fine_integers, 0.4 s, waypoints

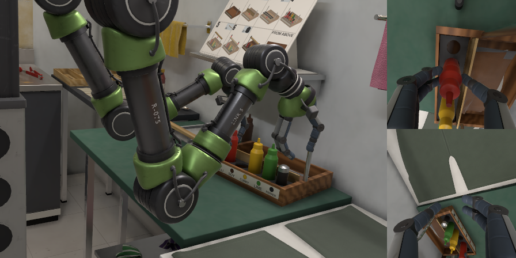R 532 -225 226, 24 -5 -97, -94 24 -24, 39, tips 0 -28 145, 12 27 146, -12 27 146. L 628 142 117, -2 -1 -100, 98 18 -2, 32, tips 0 25 145, 12 -24 146, -12 -24 146. Base. Camera -210 -881 532, 53 80 -28, 84 -53 10
53172,-22518,22613,-18283,23432,-2869,3876,0,-2843,14533,1151,2750,14644,-1152,2737,14642,62785,14235,11746,-20068,-24041,358,3163,0,2454,14452,1151,-2427,14625,-1152,-2412,14644,0,0,0

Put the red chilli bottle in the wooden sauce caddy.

53175,-22519,22615,-18282,23431,-2867,3900,0,-2793,14530,1152,2696,14637,-1152,2740,14639,62795,14155,10686,-20076,-24049,350,1653,0,1329,14096,1151,-1327,14325,-1151,-1312,14244,0,21,0
